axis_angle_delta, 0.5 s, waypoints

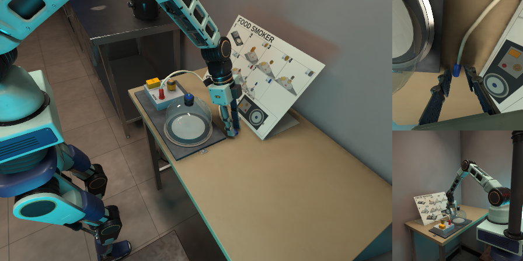R 609 -229 28, 16 -34 -93, 90 43 0, 34. Base. Camera 204 -604 586, 37 56 -74, 86 -51 4

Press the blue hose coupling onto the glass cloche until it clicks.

position: -0.1 0.2 0.0; rotation: 0.30 -0.95 -0.02 0.1; gripper: 0.0
base: 0.0 0.0 0.0
